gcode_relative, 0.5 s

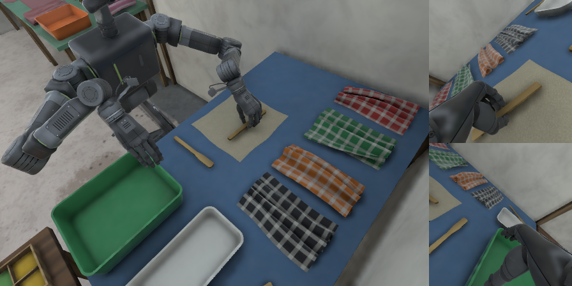R 496 -227 165, 0 0 -100, 100 0 0, 96, tips 15 -12 123, 21 106 124, 4 106 125, -13 107 122, -28 104 102. L 604 146 24, 0 1 -100, -99 12 0, 18, tips 15 -29 124, 21 -62 126, 4 -62 125, -12 -61 122, -27 -58 109. Base. Camera 999 -369 740, -48 39 -79, 74 66 -12

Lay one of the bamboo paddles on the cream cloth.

T2 G91 G1 X0.0 Y0.6 Z-4.1 A0.0 B0.0 C0.0 S2.9
